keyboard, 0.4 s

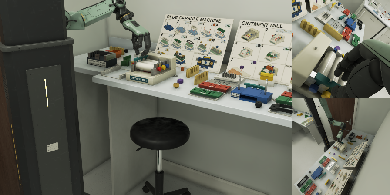R -29 406 1753, 3 100 -1, 81 -3 -59, 21, tips 19 35 149, 31 75 150, 8 76 150, -14 51 68. Base. Camera 533, 0 35 94, 100 1 0

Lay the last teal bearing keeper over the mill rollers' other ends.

> d42 r35 s7 i4 q22 l11 z7 thumb 0 1 0 ring 0 -1 8
